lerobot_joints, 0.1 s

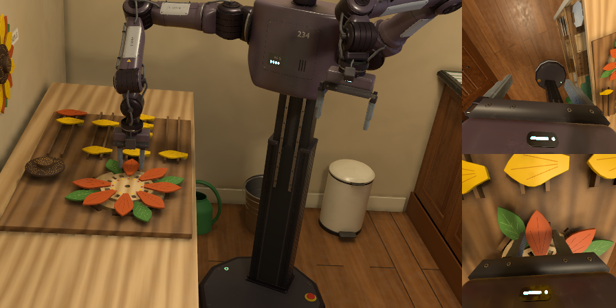R joints 83 80 -114 105 -60 -9 87, 364 -408 57, 0 0 -100, -43 90 0, 55. L joints -26 144 43 106 -77 44 144, 454 235 422, 0 0 -100, 0 -100 0, 110. Torso joints 860. Base. Camera 1788 412 980, -84 -29 -46, -37 92 10
{"right_j1.pos": 82.8, "right_j2.pos": 80.2, "right_j3.pos": -113.9, "right_j4.pos": 105.5, "right_j5.pos": -59.9, "right_j6.pos": -9.4, "right_j7.pos": 87.4, "right_grip.pos": 50, "left_j1.pos": -26.5, "left_j2.pos": 143.5, "left_j3.pos": 42.9, "left_j4.pos": 105.9, "left_j5.pos": -76.8, "left_j6.pos": 44.5, "left_j7.pos": 143.6, "left_grip.pos": 100, "t1.pos": 860.3, "forward.pos": 0.0, "left.pos": 0.0, "turn_left.pos": 0.0}

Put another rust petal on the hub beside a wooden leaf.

{"right_j1.pos": 82.5, "right_j2.pos": 79.8, "right_j3.pos": -114.0, "right_j4.pos": 105.1, "right_j5.pos": -59.7, "right_j6.pos": -9.3, "right_j7.pos": 87.4, "right_grip.pos": 40, "left_j1.pos": -26.5, "left_j2.pos": 143.6, "left_j3.pos": 42.9, "left_j4.pos": 105.8, "left_j5.pos": -76.8, "left_j6.pos": 44.5, "left_j7.pos": 143.6, "left_grip.pos": 100, "t1.pos": 860.2, "forward.pos": 0.0, "left.pos": 0.1, "turn_left.pos": 0.0}
